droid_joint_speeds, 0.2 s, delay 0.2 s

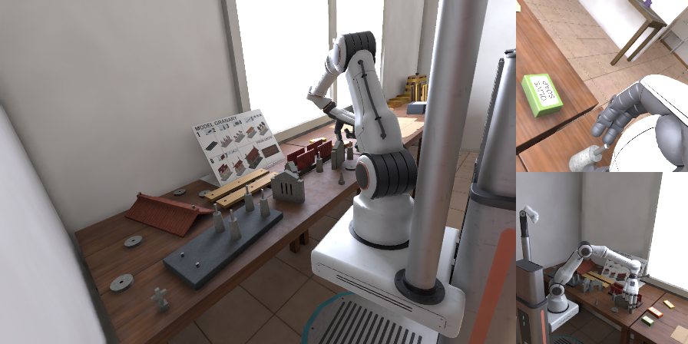R joints 45 28 88 -67 101 93, 346 -489 874, -4 -2 -100, -93 -36 5, 40, tips 22 35 176, 33 97 178, 9 96 178, -14 57 94, -30 56 85. Torso joints 387. Base. Camera -101 631 1255, 64 -67 -38, -75 -65 -13

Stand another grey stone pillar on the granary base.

[-0.01, 0.06, 0.04, 0.04, -0.11, 0.11, 0.79, -0.005, 0.013, 0.000, 0.000, -0.014, 0.000, 0.000, -0.017, 0.000, 0.000, 0.000, 0.000, 0.000, 0.000, 0.000, 0.000, 0.000, 0.000, 0.00]
